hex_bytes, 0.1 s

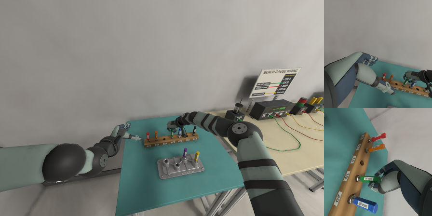R 71 543 571, 12 94 33, -94 0 33, 12, tips 13 22 104, 12 56 105, 6 37 62, -9 33 56. L -121 330 343, 65 49 58, 65 4 -76, 81, tips 13 10 103, 18 -89 104, 3 -89 105, -11 -90 102. Base. Camera 643, 0 52 85, 100 0 0

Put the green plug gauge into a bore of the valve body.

800800800800800800EA98058128008067F1801800800800800800800800800800800800800000800800800800800800800800800800800800800800800
